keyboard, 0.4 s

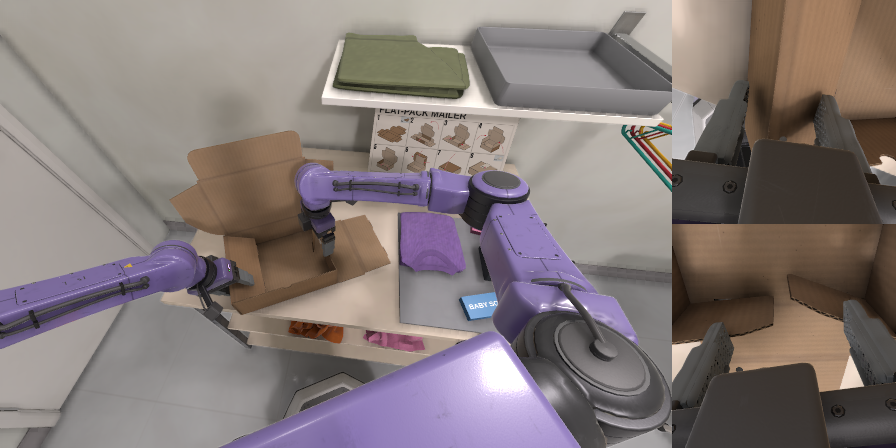R -46 602 398, -1 100 1, -49 -2 87, 92. L -248 628 270, 25 94 23, 91 -31 28, 56. Base. Head -20 54. Camera 1471, 0 81 59, 100 0 0

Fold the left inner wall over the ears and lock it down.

R> z2 L> a7 f24 w6 i1 q5 j18 x1
